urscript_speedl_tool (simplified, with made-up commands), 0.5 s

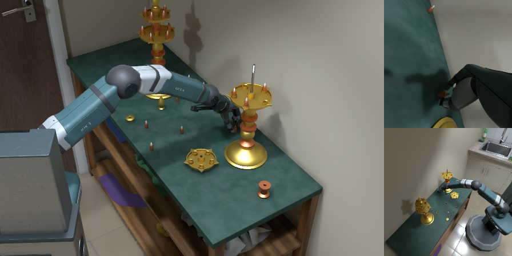R 162 1229 1458, 29 94 -17, 50 0 86, 12, tips 15 28 124, 15 66 125, 6 43 74. Base. Camera 1253, 0 65 76, 100 0 0

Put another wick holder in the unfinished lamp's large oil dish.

speedl(in_tool([0.001, 0.000, 0.000, 0.00, 0.00, 0.00]), a=5)
rq_move(241)
set_thumb([0.000, 0.008, 0.000])
set_index([0.001, -0.010, 0.000])
set_middle([0.000, 0.000, 0.000])
set_base([0.000, 0.000, 0.000])
